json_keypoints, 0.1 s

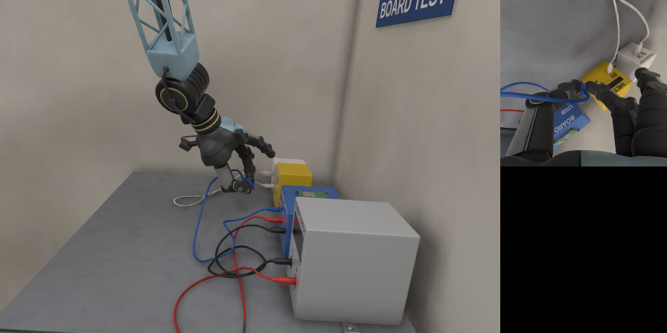R 889 -48 86, 62 4 -79, 67 50 55, 4, tips 0 -15 176, 30 95 177, 0 12 178, -30 95 176. Camera 413 -744 378, 55 79 -29, 83 -55 7
{"arm": {"points": [815.0, -53.6, 180.3, 881.0, -54.3, 79.4, 896.7, -42.4, 92.3], "thumb": [0.0, -15.1, 176.2], "index": [30.3, 94.9, 176.6], "middle": [0.0, 11.7, 178.0], "ring": [-30.3, 94.5, 176.1]}}

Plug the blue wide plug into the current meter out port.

{"arm": {"points": [817.9, -55.9, 187.6, 874.9, -55.8, 81.6, 888.1, -43.7, 90.6], "thumb": [0.0, -7.9, 173.3], "index": [30.3, 94.8, 176.6], "middle": [0.0, 1.8, 174.0], "ring": [-30.3, 94.6, 176.0]}}
